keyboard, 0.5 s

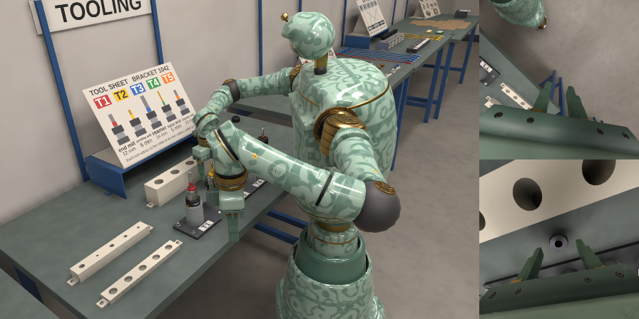R -137 728 1229, -1 100 -1, 67 1 74, 64. L -33 537 659, 0 100 0, 4 0 -100, 30. Base. Camera 1602, -2 48 88, 100 4 0

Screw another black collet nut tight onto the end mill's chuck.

R> a1 f27 s1
